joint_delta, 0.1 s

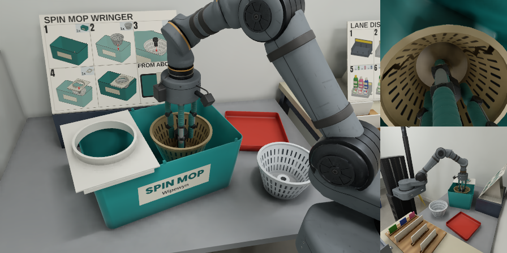R joints -46 8 36 87 -18 67 -62, 488 370 148, -1 0 -100, 99 -13 -1, 47. Torso joints 672. Camera -190 466 691, 79 -14 -59, -16 -99 2

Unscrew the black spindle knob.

R465546504493495505780500
